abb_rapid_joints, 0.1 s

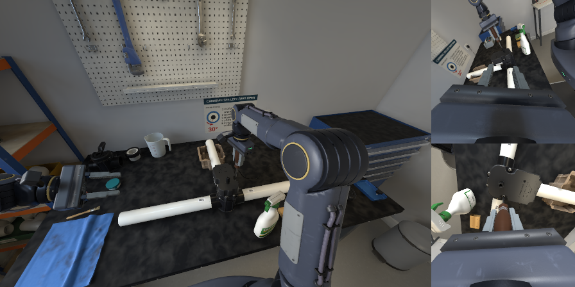R joints -33 28 -37 79 -4 78 73, 499 -222 289, -1 0 -100, 96 29 -1, 27. L joints 56 10 35 100 46 87 36, 404 210 374, 14 -94 -30, -88 3 -48, 42. Torso joints 577. Base. Camera 57 -19 745, 78 -18 -61, -23 -97 0
T_ROB_R: MoveAbsJ [-32.7,27.9,-36.7,78.7,-3.8,78.5,73.0], vmax, fine, tool0;
T_ROB_R: g_MoveTo 27.4;
T_ROB_L: MoveAbsJ [56.0,9.5,35.2,100.0,46.1,86.7,36.2], vmax, fine, tool0;
T_ROB_L: g_MoveTo 42.2;
Set_torso [576.7];
Set_base [0.0,0.0,0.0];

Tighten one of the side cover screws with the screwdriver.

T_ROB_R: MoveAbsJ [-29.7,26.9,-31.7,78.9,-6.5,78.5,45.1], vmax, fine, tool0;
T_ROB_R: g_MoveTo 0.0;
T_ROB_L: MoveAbsJ [56.0,9.6,35.2,100.0,46.1,86.7,36.2], vmax, fine, tool0;
